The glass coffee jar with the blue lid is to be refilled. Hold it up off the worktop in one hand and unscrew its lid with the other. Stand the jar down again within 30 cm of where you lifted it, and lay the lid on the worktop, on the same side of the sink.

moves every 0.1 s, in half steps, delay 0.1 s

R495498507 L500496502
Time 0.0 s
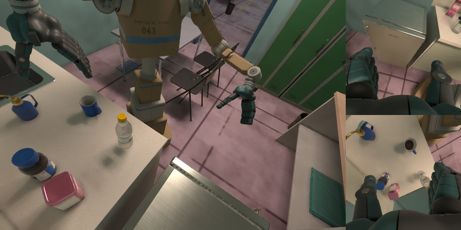C551 R413598366499600499591501542156t500404681i543593684m514593684r486593684l457593684e363527432 L617667398461558429408480534156t500597680i543407683m514407683r486407683l457407683e604634519

R502506502501506492500t500506500i500494500m500494500r500494500l500494500
R509518493505516480500t500511500i500489500m500489500r500489500l500489500
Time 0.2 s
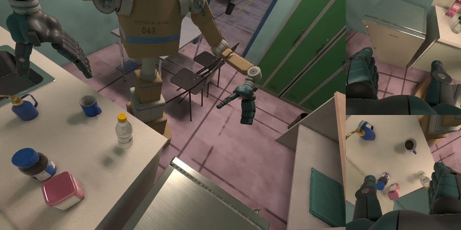C551 R413598366500600500591500541156t500404681i543593684m514593684r486593684l457593684e363527433 L617667398461558429408480534156t500597680i543407683m514407683r486407683l457407683e604634519

R512532481508526469500t500511500i500489500m500489500r500489500l500489500
R511544473509532461500t500510499i500489500m500489500r500489500l500489500
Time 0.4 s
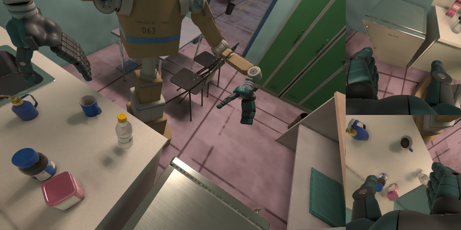C551 R415601364509600502593491534148t500411682i543585684m514585684r486585684l457585684e362529432 L617667398461558429408480534156t500597680i543407683m514407683r486407683l457407683e604634519

R512550467510538455500t500509499i500489500m500489500r500489500l500489500e488538484
R508554467512540453500t500510499i500489499m500489499r500489499l500489499e491526489
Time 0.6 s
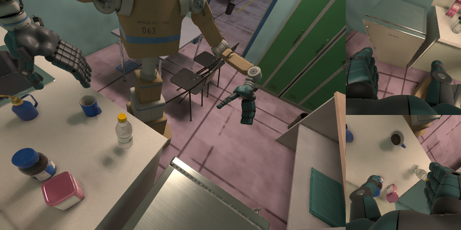C551 R418607360525597504594475522136t500417681i543579684m514579684r486579684l457579684e360534430 L618667398461558429408480534156t500597680i543407683m514407683r486407683l457407683e604634519

R506552469510542451500t500510499i500492499m500492499r500492499l500492499e483546494
R506550472509542449500t500503500e472570500
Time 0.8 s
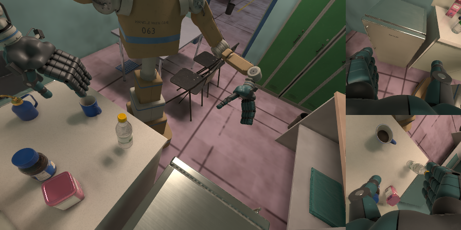C551 R419613355542591504591458506123t500422681i543571684m514571684r486571684l457571684e359537429 L617667398461558429408480534156t500597680i543407683m514407683r486407683l457407683e604634519

R505546476509542447500t500504500i500498500m500498500r500498500l500498500e473554507
R503542480507544448500t500501500i500498500m500498500r500498500l500498500e480542512 L499498504
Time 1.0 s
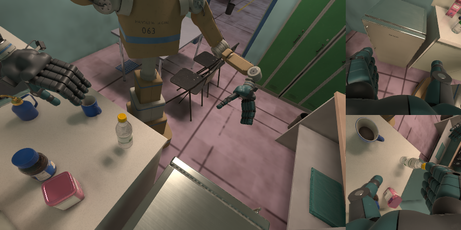C551 R420618351559581500580441490118t500425681i543569683m514569683r486569683l457569683e356544428 L617667398461558429408480534156t500597680i543407683m514407683r486407683l457407683e604634519

R502536484505544448500t500506501i500497501m500497501r500497501l500497501e480542516
R502530488504544450500t500500499i500499500m500499500r500499500l500499500e475554525
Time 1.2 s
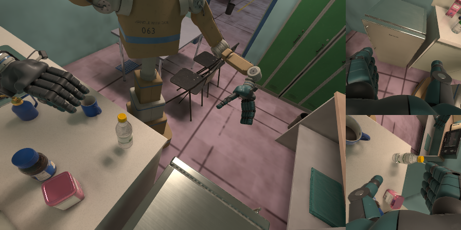C551 R421623348573568492565428476116t500426681i543568683m514568683r486568683l457568683e354549429 L617666398461558429408480534156t500597680i543407683m514407683r486407683l457407683e604634519

R499528494506546450500t500504500i500499500m500499500r500499500l500499500e469560534
R498522502506548450500t500501500i500501500m500501500r500501500l500501500e473560537
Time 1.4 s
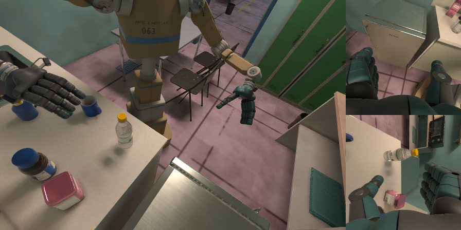C551 R421627346582554481545418465113t500428681i543567684m514567684r486567684l457567684e351554432 L617667398461558429408480534156t500597680i543407683m514407683r486407683l457407683e604634519

R493522507508548451500t500501500e470558547
R490518513510548453500e476560549
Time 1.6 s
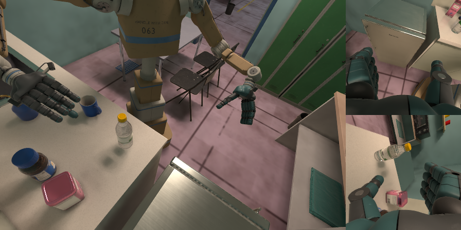C551 R420630345586539467522413456112t500429681i543567684m514567684r486567684l457567684e348560436 L617667398461558429408480534156t500597680i543407683m514407683r486407683l457407683e604634519

R488516517510550453500i500501500m500501500r500501500l500501500
R482514518512550455500
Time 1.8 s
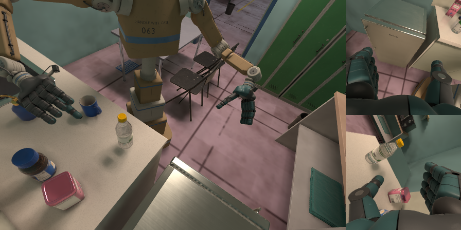C551 R419632345585525453498413450113t500429681i543568684m514568684r486568684l457568684e345566441 L617667398461558429408480534156t500597680i543407683m514407683r486407683l457407683e604634519

R474514517514548455500
R466512514514548455500
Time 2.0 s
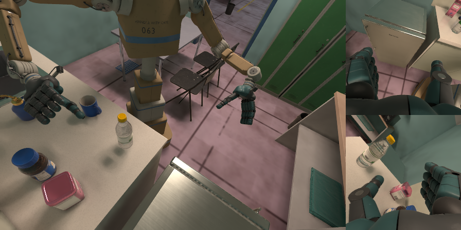C551 R416634346578514439474418448113t500429681i543568684m514568684r486568684l457568684e343572447 L617667398461558429408480534156t500597680i543407683m514407683r486407683l457407683e604634519

R457512507512550455500
R445516501512548457500
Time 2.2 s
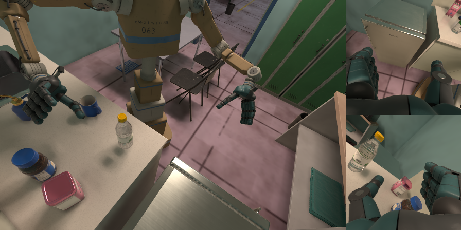C551 R412636347567505426452427451113t500429681i543568684m514568684r486568684l457568684e341579455 L617667398461558429408480534156t500597680i543407683m514407683r486407683l457407683e604634519

R436526494512548457500
R433536487512546457500
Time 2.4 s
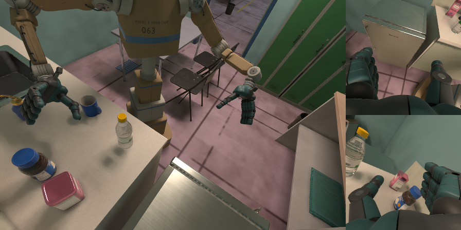C551 R405638346553499415433439458113t500429681i543568684m514568684r486568684l457568684e341588462 L617667398461558429408480534156t500597680i543407683m514407683r486407683l457407683e604634519

R434550479512540457500
R439564474513534459500
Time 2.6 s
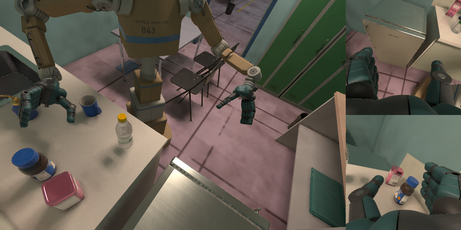C551 R398643344538496407418453468113t500429681i543568684m514568684r486568684l457568684e343599469 L617667398461558429408480534156t500597680i543407683m514407683r486407683l457407683e604634519

R451570470517526462500
R468570468517518464500
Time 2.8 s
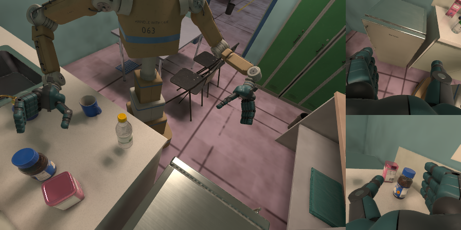C551 R391651340526496404408468476113t500429681i543568684m514568684r486568684l457568684e348610472 L617667398461558429408480534156t500597680i543407683m514407683r486407683l457407683e604634519

R478564467518510468500
R486556468517504474500
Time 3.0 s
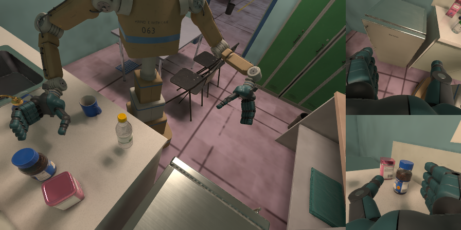C551 R389658336521499402404482479113t500429681i543568684m514568684r486568684l457568684e352618472 L617667398461558429408480534156t500597680i543407683m514407683r486407683l457407683e604634519

R491544473517502480500
R493534477514502484500
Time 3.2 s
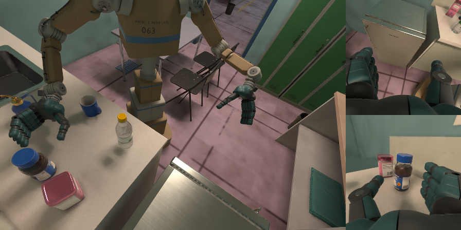C551 R387664333521504402402492479113t500429681i543568684m514568684r486568684l457568684e355623470 L617667398461558429408480534156t500597680i543407683m514407683r486407683l457407683e604634519

R496520485511500489500
hold
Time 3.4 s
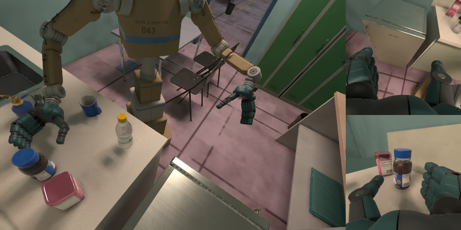C551 R387668330520507402402499480113t500429681i543568684m514568684r486568684l457568684e357625468 L617667398461558429408480534156t500597680i543407683m514407683r486407683l457407683e604634519

hold
hold
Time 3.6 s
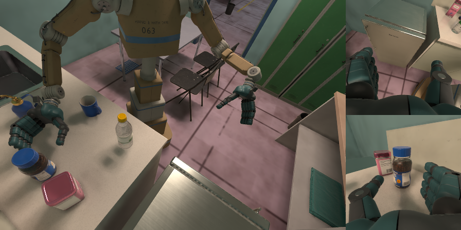C551 R387669330521509403402500479113t500429681i543568684m514568684r486568684l457568684e357625467 L617667398461558429408480534156t500597680i543407683m514407683r486407683l457407683e604634519

hold
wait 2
R501492504
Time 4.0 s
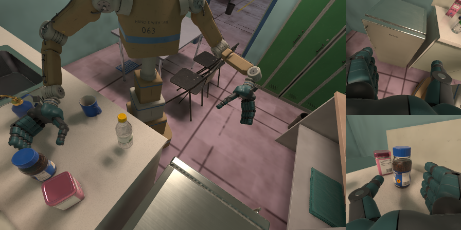C551 R387669330521509403402500479113t500429681i543568684m514568684r486568684l457568684e357625467 L617667398461558429408480534156t500597680i543407683m514407683r486407683l457407683e604634519

hold
hold
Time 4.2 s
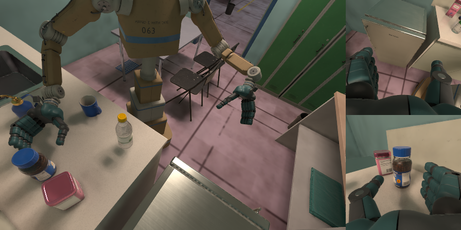C551 R387668330521509403402500479113t500429681i543568684m514568684r486568684l457568684e357625467 L617667398461558429408480534156t500597680i543407683m514407683r486407683l457407683e604634519

hold
R506498483t500504500i500495500m500495500r500495500l500495500
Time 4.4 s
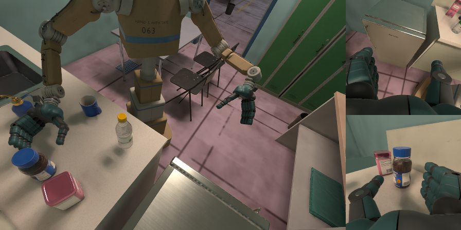C551 R387668330521509403402500479113t500429681i543568684m514568684r486568684l457568684e357625467 L617667398461558429408480534156t500597680i543407683m514407683r486407683l457407683e604634519

R511504461t500510500i500490500m500490500r500490500l500490500
R517508446t500511500i500488500m500488500r500488500l500488500
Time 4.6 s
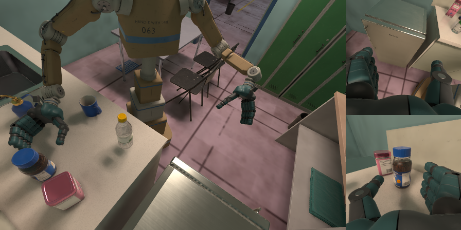C551 R387668329521509403402500479112t500429681i543567684m514567684r486567684l457567684e357626466 L617667398461558429408480534156t500597680i543407683m514407683r486407683l457407683e604634519

R518508442t500502500i500499500m500499500r500499500l500499500
R516506441t500512500i500496500m500496500r500496500l500496500
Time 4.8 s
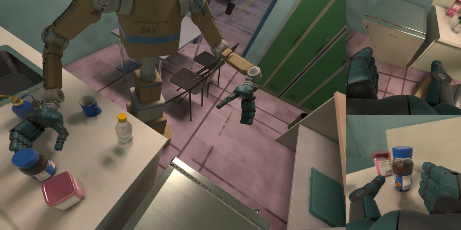C551 R389669323521509403402500479099t500435681i543560684m514560684r486560684l457560684e361629462 L617667398461558429408480534156t500597680i543407683m514407683r486407683l457407683e604634519

R513506447t500503500i500497500m500497500r500497500l500497500
R509502461t500504500
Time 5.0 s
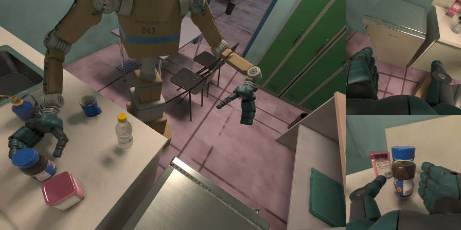C551 R391670316521509403402500479096t500437681i543559684m514559684r486559684l457559684e364632456 L617667398461558429408480534156t500597680i543407683m514407683r486407683l457407683e604634519

R505500474t500508500i500496500m500496500r500496500l500496500
R502498488t500518499i500493500m500493500r500493500l500493500
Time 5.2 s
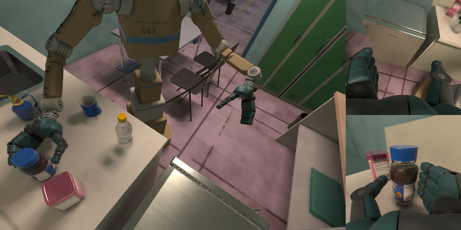C551 R392671311521509403402500479090t500440681i543557684m514557684r486557684l457557684e367634452 L617667398461558429408480534156t500597680i543407683m514407683r486407683l457407683e604634519

Rt500502500i500499500m500499500r500499500l500499500
Rt500496500
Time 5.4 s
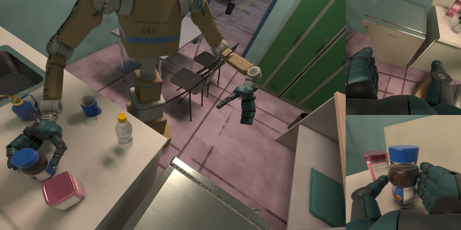C551 R393672309521509403402500479082t500446681i543554684m514554684r486554684l457554684e368635450 L617667398461558429408480534156t500597680i543407683m514407683r486407683l457407683e604634519

Rt500491500i500503500m500503500r500503500l500503500
Rt500494500
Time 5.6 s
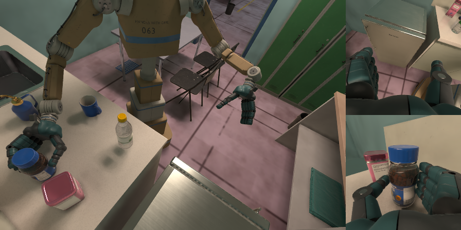C551 R393672309521509403402500479080t500447681i543553684m514553684r486553684l457553684e368635450 L617667398461558429408480534156t500597680i543407683m514407683r486407683l457407683e604634519

hold
R502496502t500507500i500494500m500494500r500494500l500494500
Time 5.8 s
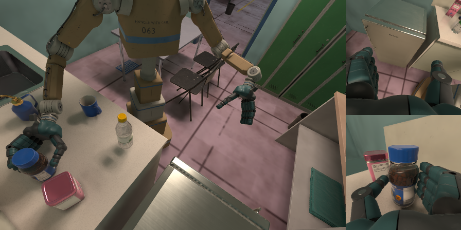C551 R392672309521509403402500479086t500442681i543555684m514555684r486555684l457555684e368635450 L617667398461558429408480534156t500597680i543407683m514407683r486407683l457407683e604634519

Rt500511500i500488500m500488500r500488500l500488500
R502498502t500511500i500488500m500488500r500488500l500488500
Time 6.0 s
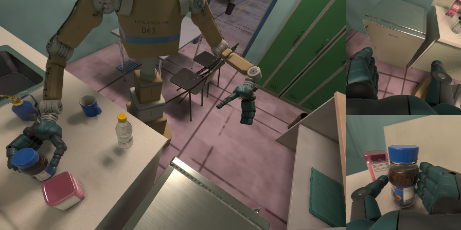C551 R393672309521509403402500479082t500444681i543552684m514552684r486552684l457552684e368635450 L617667398461558429408480534156t500597680i543407683m514407683r486407683l457407683e604634519

Rt500512500i500488500m500488500r500488500l500502500
R501496504t500506499i500499499m500500499r500499499l500500499
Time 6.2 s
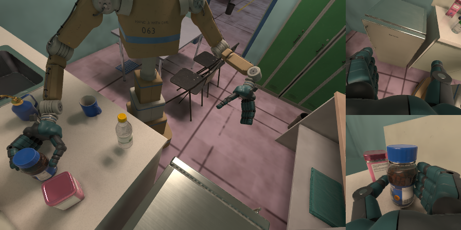C551 R393672309521509403402499479073t500447681i543547684m514547684r486547684l457547684e368635450 L617667398461558429408480534156t500597680i543407683m514407683r486407683l457407683e604634519

Rt500518497i500495499m500496499r500495499l500496499
Rt500530493i500490498m500491498r500490498l500491498
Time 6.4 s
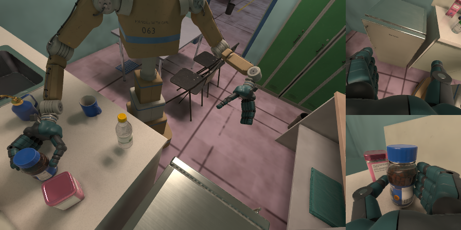C551 R393672309521509403402499479073t500447681i543547684m514547684r486547684l457547684e369635450 L617667398461558429408480534156t500597680i543407683m514407683r486407683l457407683e604634519

Rt500531493i500488498m500488498r500488498l500488498
Rt500532493i500486498m500486498r500486498l500486498
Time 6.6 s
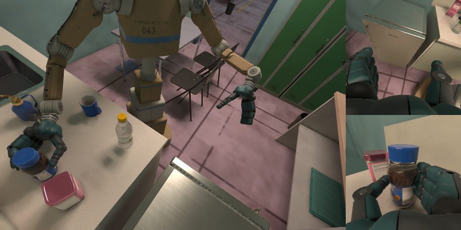C551 R393672309521509403402499479071t500450680i543547684m514547684r486547684l457547684e369635450 L617667398461558429408480534156t500597680i543407683m514407683r486407683l457407683e604634519

Rt500531493m500485498
hold
R505488507498498500500 L496490498497508496500t500494500i500506500m500506500r500506500l500506500
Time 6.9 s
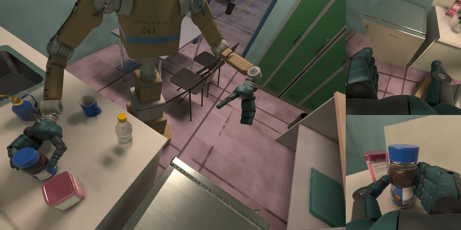C551 R393672309521509403402499479070t500450680i543547684m514547684r486547683l457547684e368635450 L617667398461558429408480534156t500597680i543407683m514407683r486407683l457407683e604634519

R514474514496494499500 L488474486492520487500t500489500i500511500m500511500r500511500l500511500
R527452524494490499500 L477460477487534478500t500488500i500512500m500512500r500512500l500512500
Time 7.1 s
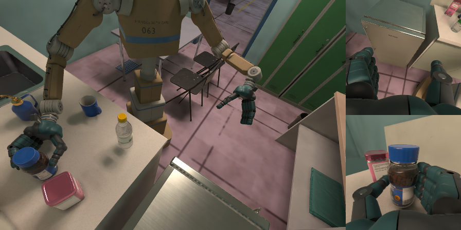C551 R393672310522509403402499478070t500450680i543547684m514547684r486547684l457547684e368635451 L617666398460558429409483538156t500594681i543410684m514410684r486410684l457410684e604634519

R540432531492484499500 L469452472483544472500t500490500i500511500m500511500r500511500l500511500
R555420539492480499500 L466448469478550467500t500490499i500511500m500511500r500511500l500511500
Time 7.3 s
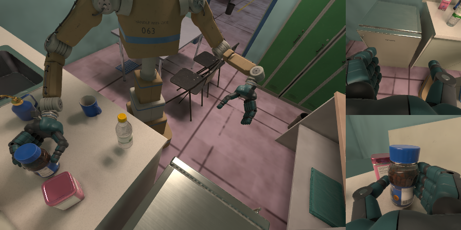C551 R396667312526507404403499474069t500451680i543547684m514547684r486547684l457547684e366633453 L614661394455558432414494551142t500586681i543418684m514418684r486418684l457418684e605633515

R571412545494476499500 L460446465472556464500t500490500i500511500m500511500r500511500l500511500
R585408543496472499500 L454446462470560464500t500490500i500511500m500511500r500511500l500511500
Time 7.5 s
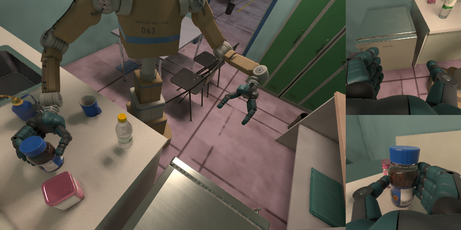C551 R402659316533505406406499467070t500451680i543547684m514547684r486547684l457547684e362629455 L610656391450559436426509567130t500581681i543425684m514425684r486425684l457425684e606632508

R592410534498472500500 L453446460468560466500t500490500i500511500m500511500r500511500l500511500
R596410524498474502500 L453448458466560467500t500490500i500511500m500511500r500511500l500511500
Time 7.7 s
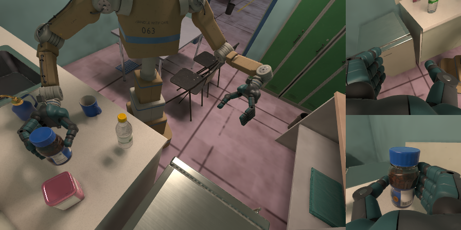C551 R411651321542504409409499458070t500451680i543547684m514547684r486547684l457547684e358624456 L604650386444559442445527579118t500576681i543431684m514431684r486431684l457431684e605630500

R601410517498474504500 L453448458464558467500t500490500i500511500m500511500r500511500l500511500
R605410511498476504500 L453444458462558467500t500490500i500504500m500504500r500504500l500504500
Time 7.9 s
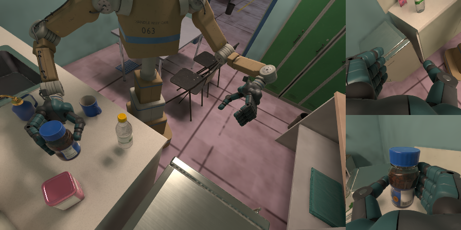C551 R421643322550504413413498450070t500451680i543547684m514547684r486547684l457547684e355620455 L599645381439559447468543585106t500570681i543438684m514438684r486438684l457438684e605628491

R606410507498480504500 L455442460460556469500t500490500i500504500m500504500r500504500l500504500
R606412509495482505500 L455440460459556471500t500499500i500501500m500501500r500501500l500501500
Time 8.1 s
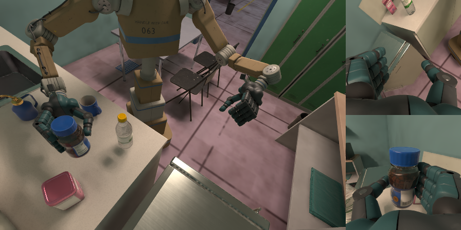C551 R432635323557505418418496443070t500451680i543547684m514547684r486547684l457547684e354617451 L594639376436560452493557582098t500565681i543441684m514441684r486441684l457441684e603625482

R607410512493484507500 L455438458457554470500t500490500i500507500m500507500r500507500l500507500
R605410513491484507500 L455434458457554470500t500498500i500502500m500502500r500502500l500502500
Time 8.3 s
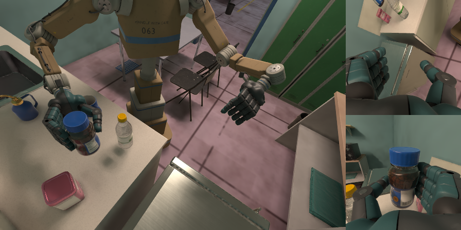C551 R443627323562505421422493438070t500451680i543547684m514547684r486547684l457547684e356617446 L589633371433561457516568571094t500563681i543442684m514442684r486442684l457442684e601621474

R605410517487486506500 L455434458457552472500t500497500
R606416522485486506500 L457432460457550472500t500494500i500502500m500502500r500502500l500502500
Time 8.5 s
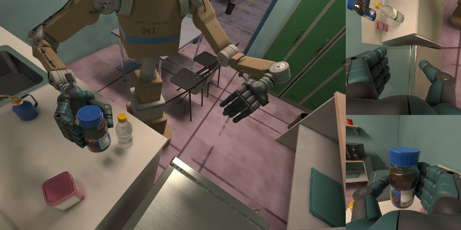C551 R454619323566504425425489434070t500451680i543547684m514547684r486547684l457547684e359619441 L585627366432562461537575554089t500560681i543445684m514445684r486445684l457445684e599616466

R608420524485488504500 L458430462457550470500t500485498i500506499m500506499r500506499l500506499
R614426527483490504500 L457426460456550468500t500500499i500500499m500500499r500500499l500500499
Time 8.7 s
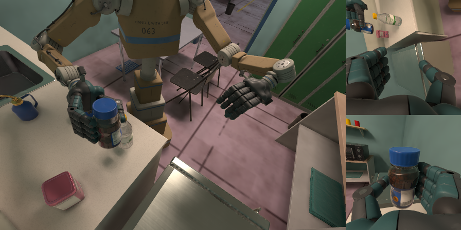C551 R466612325569502427428484432070t500451680i543547684m514547684r486547684l457547684e364624437 L580620361431563464554577534086t500558681i543446684m514446684r486446684l457446684e597610459

R616438527483492504500 L456428462458548468500i500498500m500498500r500498500l500498500
R620454525486492502500 L454430462458550466500t500506500
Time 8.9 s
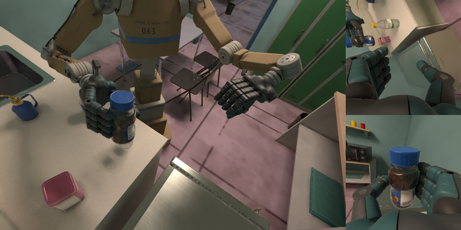C551 R477605327571499429431479431070t500451680i543547684m514547684r486547684l457547684e373631432 L575613356433566467567573510080t500554680i543448683m514448683r486448683l457448683e594604452

R622474522488494498500 L456432464458550464500
R625498518 L454432466458550462500i500499500m500499500r500499500l500499500
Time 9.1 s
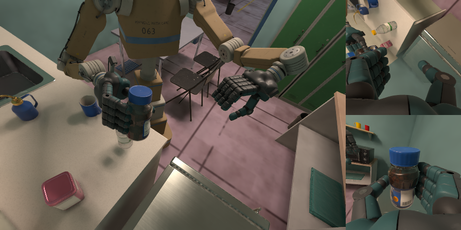C551 R490602330572496431432475431070t500451680i543547684m514547684r486547684l457547684e387641430 L571606352435570469576564486086t500557680i543445684m514445684r486445684l457445684e590596446

R623524514 L451438470461550461500
R616542511502496500500 L449444469461550457500
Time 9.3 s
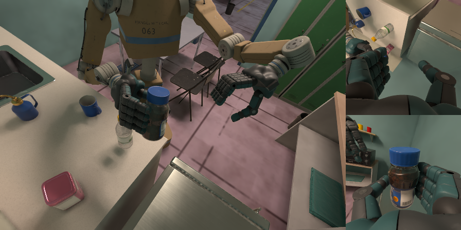C551 R503603331572494431432475431070t500451680i543547684m514547684r486547684l457547684e407650432 L566599347440574470579548462087t500558680i543445684m514445684r486445684l457445684e585589441

R608556506506496501500 L447452471466552453500
R596560502506494501500 L445462475470552450500
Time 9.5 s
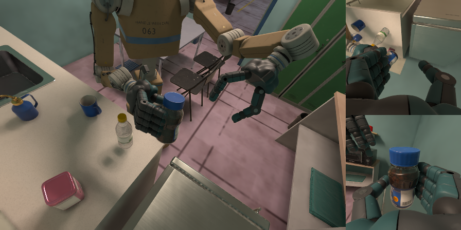C551 R515609332573495431433475430070t500451680i543547684m514547684r486547684l457547684e425656436 L561594343448580471576529442087t500558680i543445684m514445684r486445684l457445684e580582436

R587558499504494501500 L446476479474548450500
R573552495502494500500 L452488482480542453500
